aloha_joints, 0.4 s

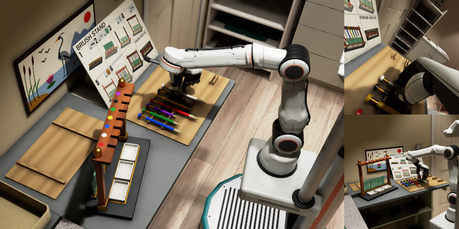R joints -5 5 101 -69 106 79, 528 -93 945, 0 0 -100, -21 -98 0, 16, tips 22 48 177, 34 85 178, 9 85 178, -14 57 94, -31 56 84. Torso joints 341. Base. Camera 295 1187 2159, 13 -67 -73, -96 -26 7
[-0.086, 0.091, 1.756, -1.196, 1.843, 1.386, 0.12, 0.022, 0.048, 0.177, 0.034, 0.085, 0.178, 0.009, 0.085, 0.178, -0.014, 0.057, 0.094, -0.031, 0.056, 0.084, 0.341, 0.000, 0.000, 0.000]

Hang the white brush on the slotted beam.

[-0.082, 0.093, 1.775, -1.177, 1.810, 1.413, 0.12, 0.022, 0.048, 0.177, 0.034, 0.085, 0.178, 0.009, 0.085, 0.178, -0.014, 0.057, 0.094, -0.030, 0.056, 0.084, 0.341, 0.000, 0.000, 0.000]
